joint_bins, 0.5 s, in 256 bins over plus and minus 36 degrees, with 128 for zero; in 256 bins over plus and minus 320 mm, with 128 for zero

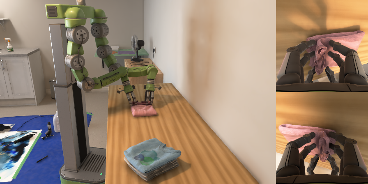R joints -50 -12 21 93 119 116 78, 391 20 39, 36 -17 -92, -30 91 -28, 34, tips 18 -25 147, 18 25 147, -18 26 146, -18 -25 147. L joints -9 11 12 78 156 123 -104, 504 57 38, -5 -31 -95, 30 -91 28, 35, tips 18 25 147, 18 -25 146, -18 -26 146, -18 25 147. Torso joints 784. Base. Camera 731 -1492 688, -18 92 -34, 98 19 -1

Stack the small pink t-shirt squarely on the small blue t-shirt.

127 128 128 128 128 128 129 69 128 128 128 128 128 128 128 128 128 128 128 128 128 127 129 129 125 130 127 68 128 128 128 128 127 128 128 128 128 128 128 128 128 128 128 128
